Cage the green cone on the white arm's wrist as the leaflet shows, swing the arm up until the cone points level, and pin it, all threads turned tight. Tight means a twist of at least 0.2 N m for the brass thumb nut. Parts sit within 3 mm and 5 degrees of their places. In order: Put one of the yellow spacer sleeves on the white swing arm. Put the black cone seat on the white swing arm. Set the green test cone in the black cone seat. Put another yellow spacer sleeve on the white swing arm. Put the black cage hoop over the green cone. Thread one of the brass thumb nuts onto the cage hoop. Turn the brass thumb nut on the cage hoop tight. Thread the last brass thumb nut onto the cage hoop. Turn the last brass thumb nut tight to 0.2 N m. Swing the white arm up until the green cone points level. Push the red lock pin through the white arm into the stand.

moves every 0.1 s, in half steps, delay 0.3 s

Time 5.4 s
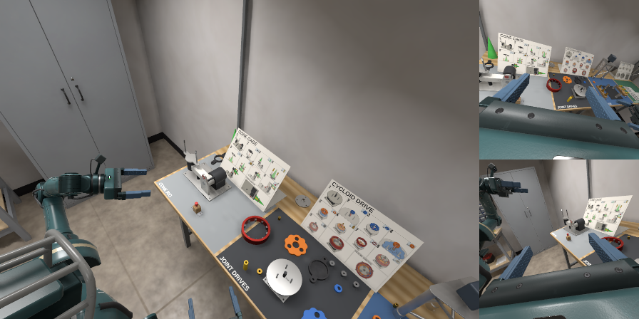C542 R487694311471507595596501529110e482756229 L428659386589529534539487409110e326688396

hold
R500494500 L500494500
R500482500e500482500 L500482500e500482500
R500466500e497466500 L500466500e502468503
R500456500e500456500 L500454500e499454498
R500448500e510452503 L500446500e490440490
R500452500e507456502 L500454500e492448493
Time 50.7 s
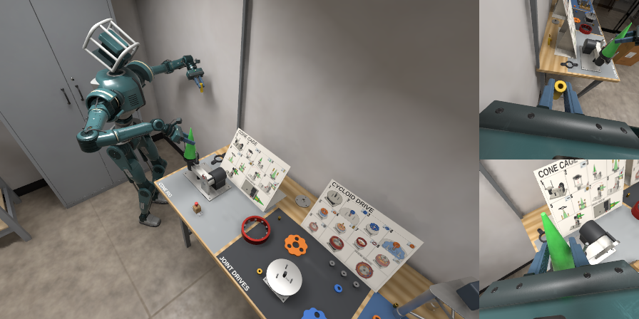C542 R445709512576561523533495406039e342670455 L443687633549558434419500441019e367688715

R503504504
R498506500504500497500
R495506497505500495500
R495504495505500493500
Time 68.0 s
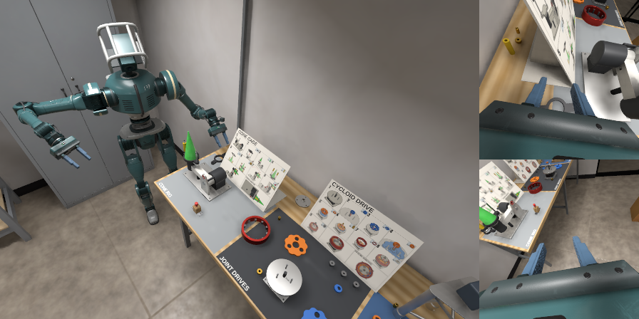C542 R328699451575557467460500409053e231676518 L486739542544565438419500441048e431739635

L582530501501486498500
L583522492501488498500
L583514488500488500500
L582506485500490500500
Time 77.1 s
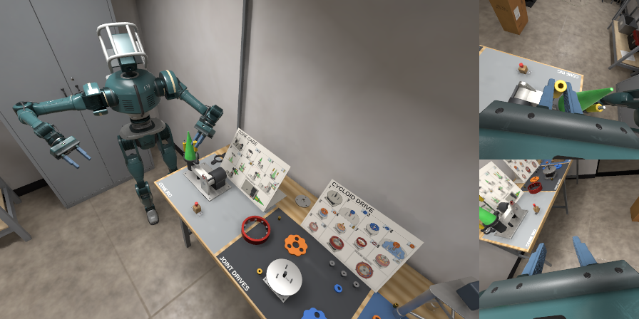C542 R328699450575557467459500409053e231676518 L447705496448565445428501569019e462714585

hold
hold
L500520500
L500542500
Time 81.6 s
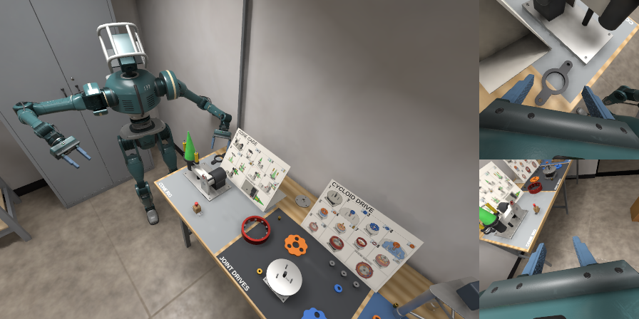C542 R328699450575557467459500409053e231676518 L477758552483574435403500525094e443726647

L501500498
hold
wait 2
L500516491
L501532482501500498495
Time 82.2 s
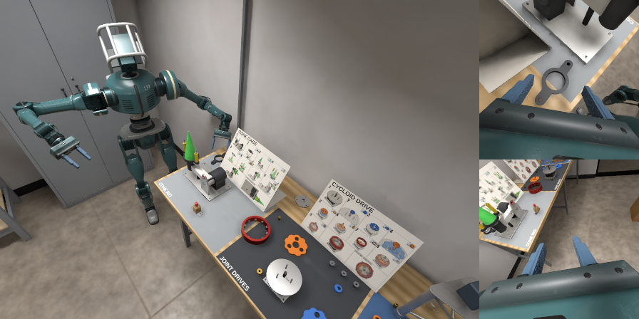C542 R328699450575557467459500409053e231676518 L478758552483574435403500525094e443726647

L499542474
L496544470500500500494
L496540475
L495534481
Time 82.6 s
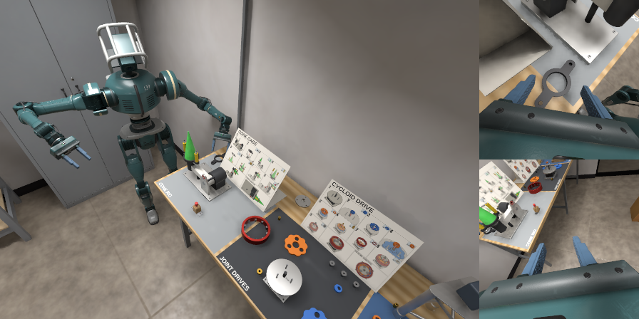C542 R328699450575557467459500409053e231676518 L478762549483575436403500525089e443727646

L497518489
L499506497
hold
hold
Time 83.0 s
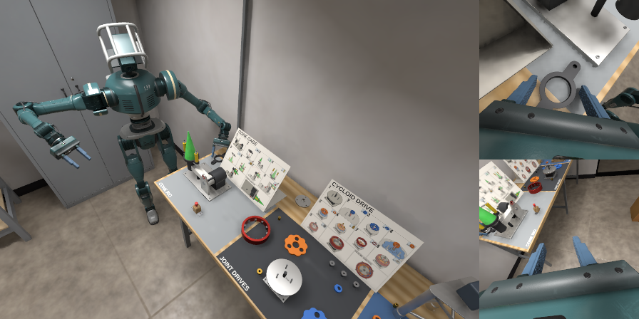C542 R328699450575557467459500409053e231676518 L477771544483575436403500525083e442730641

L500500500500500500476
hold
L502500501
hold
hold
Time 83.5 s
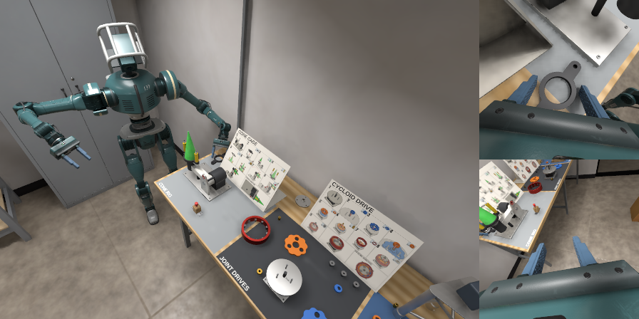C542 R328699450575557467459500409053e231676518 L477771544483574435403500525077e442730640

hold
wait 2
L498476499
L497452498500498500500e506492506
L491432492500490500500e504492509
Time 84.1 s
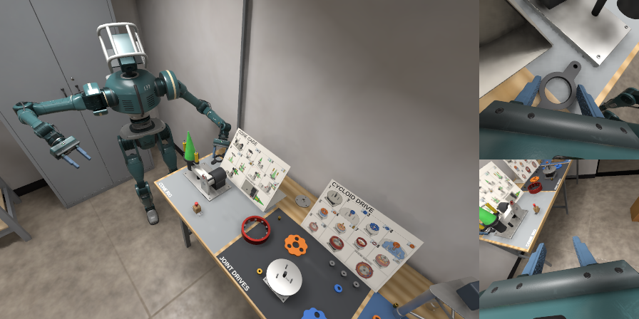C542 R328699450575557467459500409053e231676518 L477771544483574435403500525069e442730640

L482422487499482502500e501492510
L473418482499474502500e500494507
L468414479500468500500e500498500
L468412475500468500500e510502487
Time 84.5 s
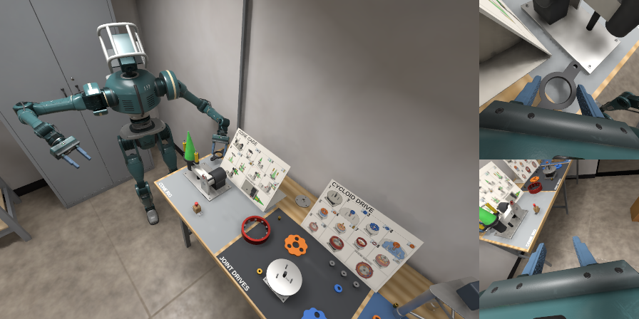C542 R328699450575557467459500409053e231676518 L475759543487574435402500520069e443729642

L472408472500468500500e521500471
L475410472500470500500
L477406471499472502500
L483406469499476502500
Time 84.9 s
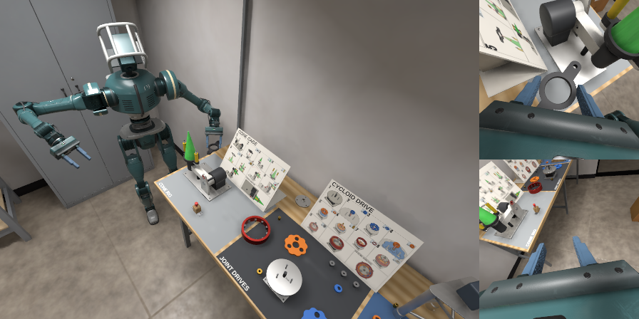C542 R328699451575557467459500409053e231676518 L469743539500574433400500500069e444728641

L486406469500478500500
L487406467500478500500
L487406467499480502500e554452406
L485404466499480502500e558426415
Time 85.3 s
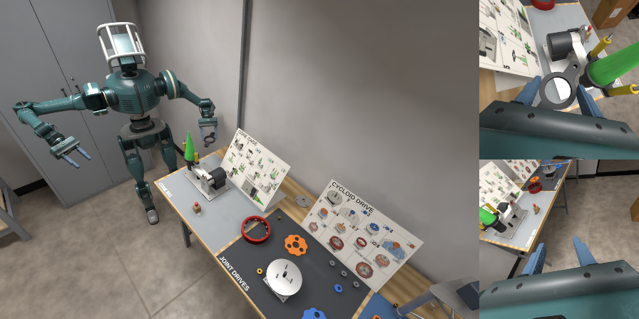C542 R328699450575557467459499409053e231675518 L464720532516574435403500477069e453725629

L484406468500478500500e556406422
L482416467500472500500e542410418
L478428467497468501500e523420412
L470444467497468501500e509428415
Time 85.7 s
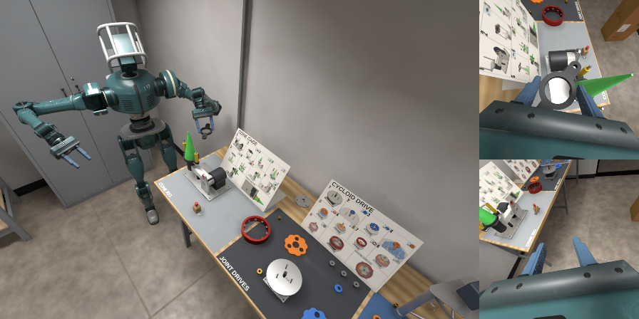C542 R328699450575557466459499409053e231676518 L461699525526574439408500461069e466714610

L468458470498468499500e509414436
L467472472498466499500e510396455
L469482478498466499500e504388465
Re501502498 L468490479497466501500e495396465
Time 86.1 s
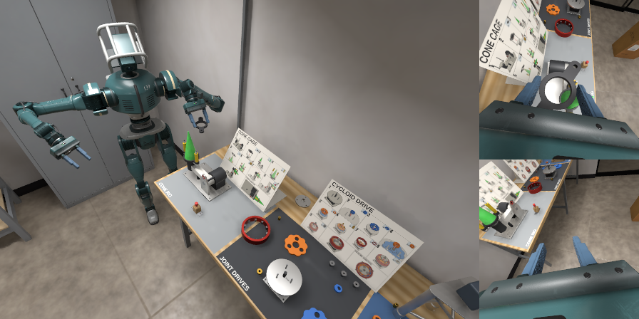C542 R328699450575557467459500409053e231676518 L455686518540574446420499440069e472695592

L466494478497466501500e483402461
L466498478499466502500e474408457
L469500482500468500500e467422456
L474500485498474499500e470442464
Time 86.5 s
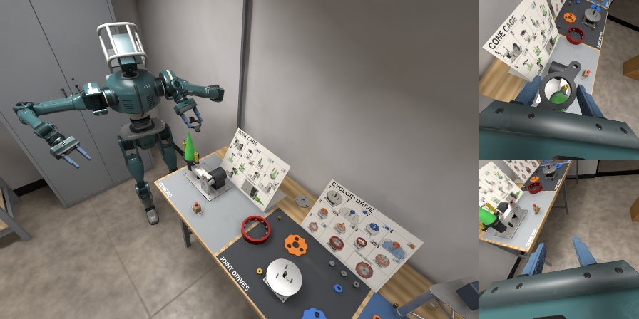C542 R328699450575557467459499409053e231676518 L448682512553573457438499421069e473673582

L481500489497482501500e474458473
L490500494499488502500e483472486
L494500499500494500500e491480495
L496500500500498500500e492484498
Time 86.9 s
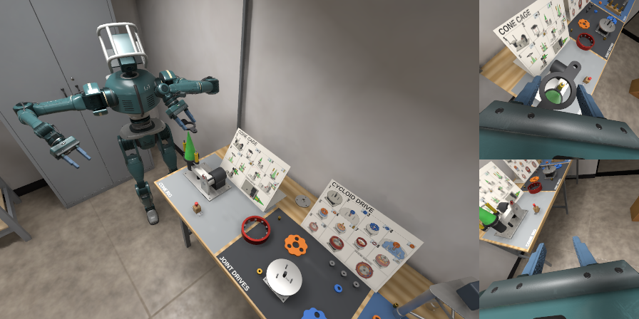C542 R328699450575557467459500409053e231676518 L442682509562573470457499410069e466656573

L497500498500498500500e496486500
hold
hold
hold
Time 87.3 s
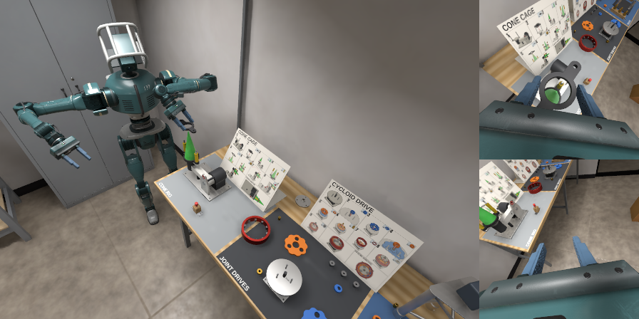C542 R328699450575557467459500409053e231676518 L441682508563573472461499408069e464650572

hold
L500518500e501496503
L500540500e500492504
L500556500502500501500e499488506
L501564498e496488502
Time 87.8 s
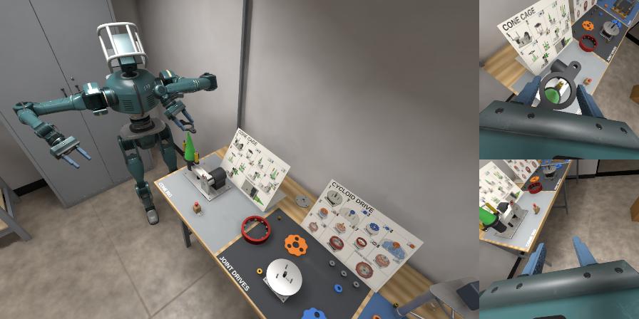C542 R328699450575557467459500409053e231676518 L441682508563573473462499408069e463649571

L501566498e498494499
L502564501502502501500e501512494
L502554501e504520493
L500542500e505516496
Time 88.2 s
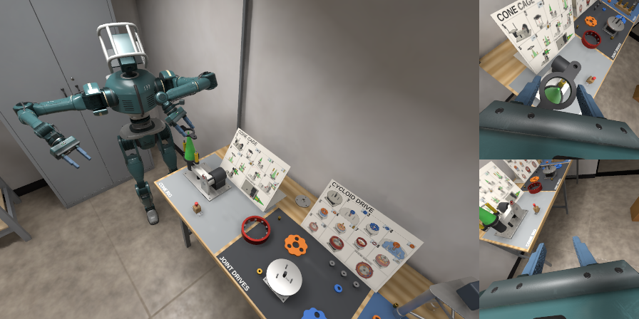C542 R328699450575557467459500409053e231676518 L441694508563573474462499408069e463647572

L500526500
L500516500
L500508500
L500504500
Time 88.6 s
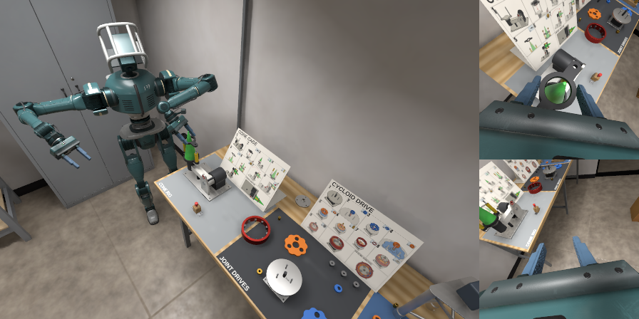C542 R328699450575557467459500409053e231676518 L441706508562574474461500408069e463650571

hold
hold
hold
hold
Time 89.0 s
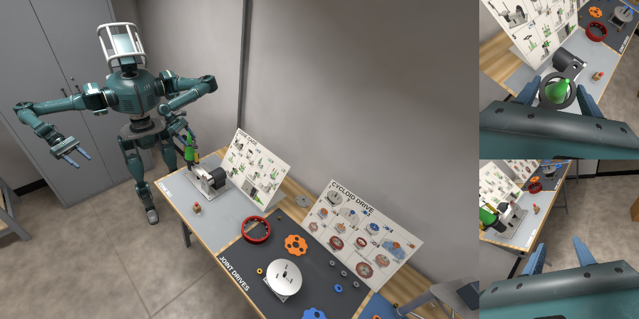C542 R328699450575557467459500409053e231676518 L441708508562574474461500408069e463651570

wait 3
L500502500
L500506500
L499510502499500502500
L499510502
L500510500
L500510500
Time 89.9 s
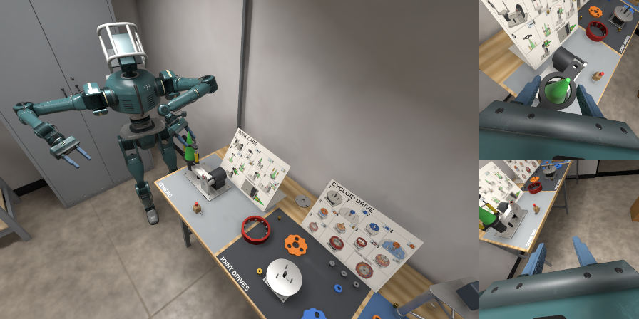C542 R328699450575557467459500409053e231676518 L441709508562574474461500408069e463652570

L499510502
L499510502
L500510500
L500510500
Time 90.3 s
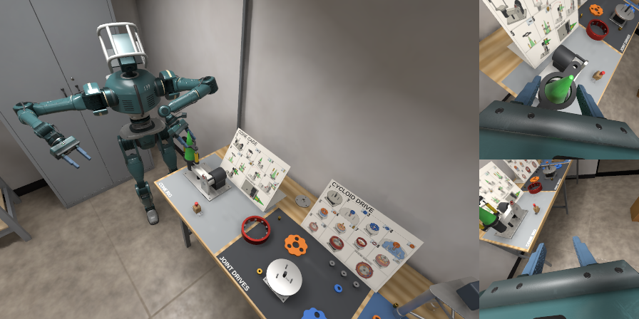C542 R328699450575557467459500409053e231676518 L441711508561574473461499408069e464653570

L498510499
L498510499
L500508500
hold
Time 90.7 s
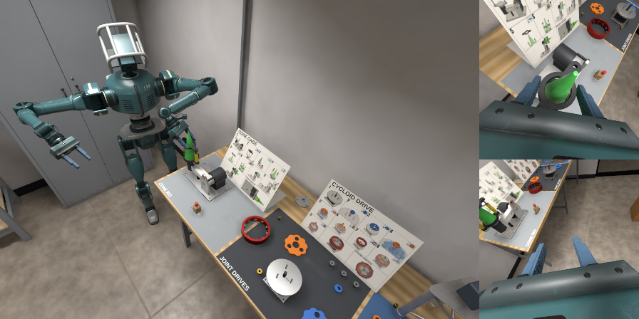C542 R328699450575557467459500409053e231676518 L441713508561574473461499408069e464654569

hold
hold
L500512500
L500522500
L500520500
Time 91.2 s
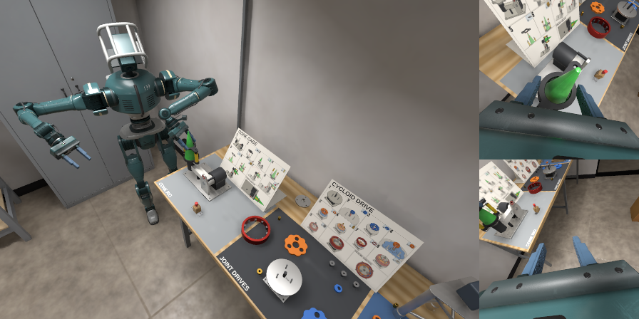C542 R328699450575557467459500409053e231676518 L441715508561574473461499408069e464655569

L500512500
L500510500
L500510500
hold
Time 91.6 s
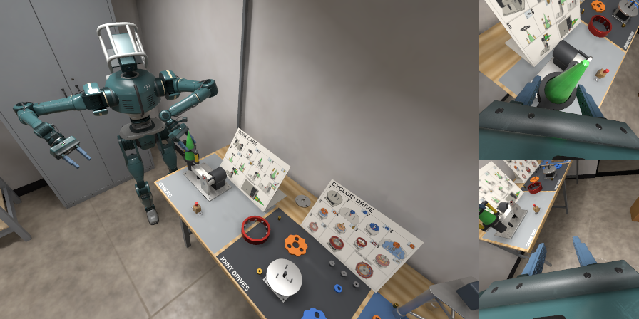C542 R328699450575557467459500409053e231676518 L441718508561574473461499408069e464657568

hold
L500508500501500503511
hold
L500506500
hold
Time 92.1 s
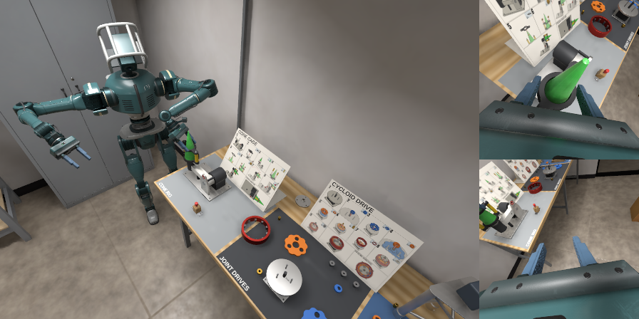C542 R328699451575557467459500409053e231676518 L441718508562574473461499408069e464657568

hold
hold
hold
L484482507
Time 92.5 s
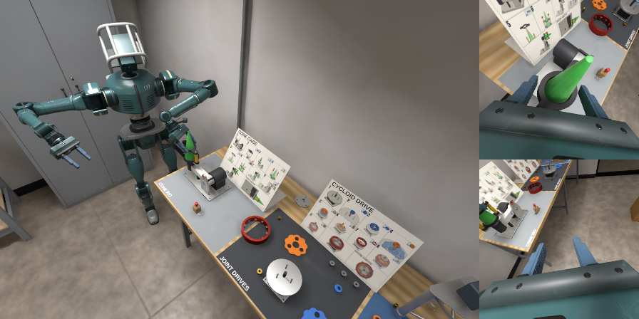C542 R328699450575557467459500409053e231676518 L441719508561575474461499408080e464657568

L466460515
L452440523500502500500e481446496
L452428532500506500492e474416508
L474434550501518498500e499430543
L501448563501530498489e530464581
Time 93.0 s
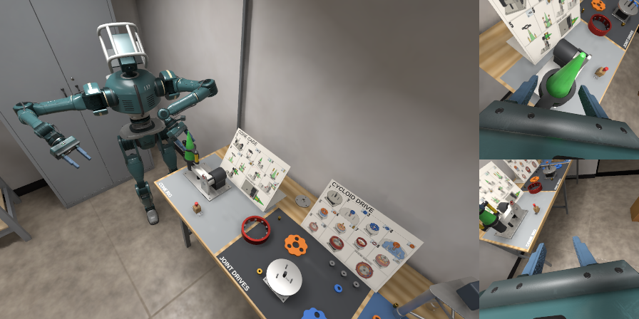C542 R328699450575557467459500409053e231676518 L437715510561575473461499408080e463655568

L522462563500534500500e544490604
L533474551502536501493e548510617
L551492531501536498500e549534625
L568514509501534498496e542556621
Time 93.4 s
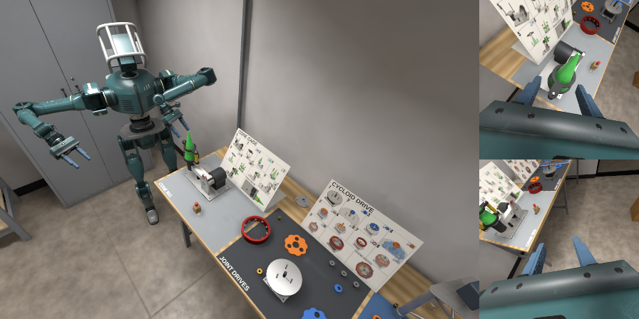C542 R328699450575557467460500409053e231676518 L432701520558574465449500414064e463642577

L578534485500528500500e529562595
L582548466500524500496e519558568
L581552459501520498500e510546543
L578552457501518498500e508538530
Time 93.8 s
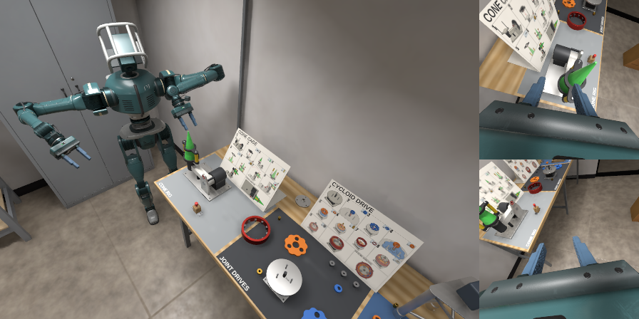C542 R328699451575557467460500409053e231676518 L440698527548574453430500429053e473648603

L565544463500516500500e504528516
L551534471500512500500e502516508
L533522482500508500500
L518512489498504499497
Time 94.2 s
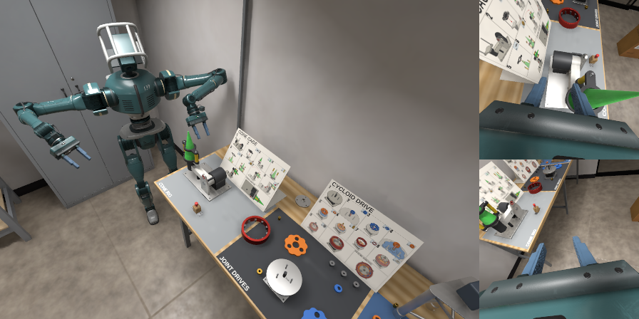C542 R328699450575557467459500409053e231676518 L459709519538574445418500443049e476659614

L507506495
L504502498500500500500
hold
hold
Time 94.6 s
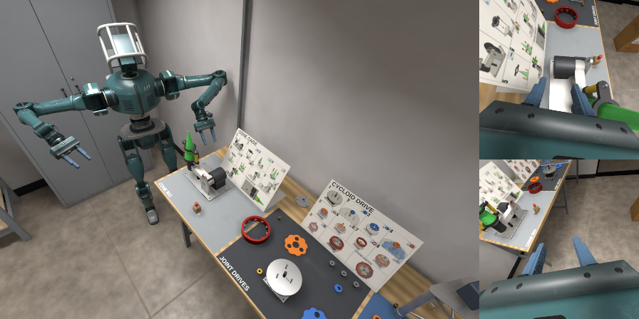C542 R328699450575557467459500409053e231676518 L467714515534574442414500449049e476662615

hold
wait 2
Le502510501
L500502500e503528502
Le504538505
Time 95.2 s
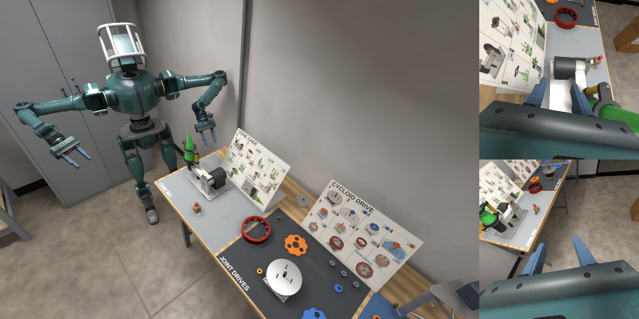C542 R328699450575557467459500409053e231676518 L468715514534574442414500449046e476662615

Le502540501
Re500496500 L500500500e502538501
Re502492501 Le502540501
Le499538502
